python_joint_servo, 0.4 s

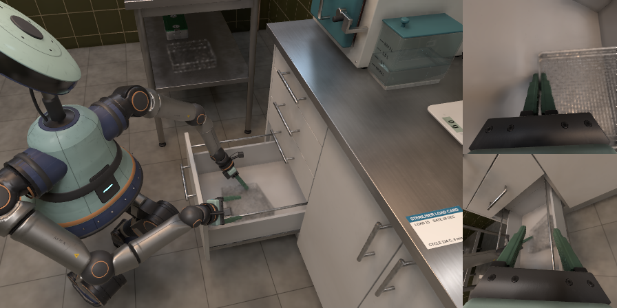R joints 50 -6 -79 69 -131 32 52, 432 268 503, 24 80 -55, 45 -59 -67, 58. L joints 23 53 -114 41 -84 -31 66, 296 578 208, 61 14 -78, 67 -61 41, 4. Torso joints 6. Camera 790 -364 1508, -37 60 -71, 85 53 1
right.servo_j([0.879, -0.108, -1.387, 1.210, -2.284, 0.551, 0.905])
right.gripper.move(0.058)
left.servo_j([0.407, 0.929, -1.990, 0.714, -1.461, -0.535, 1.157])
left.gripper.move(0.004)
torso.move(0.006)

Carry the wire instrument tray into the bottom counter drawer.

right.servo_j([0.880, -0.109, -1.387, 1.209, -2.283, 0.553, 0.906])
left.servo_j([0.432, 0.974, -1.989, 0.834, -1.068, -0.432, 0.599])
left.gripper.move(0.000)
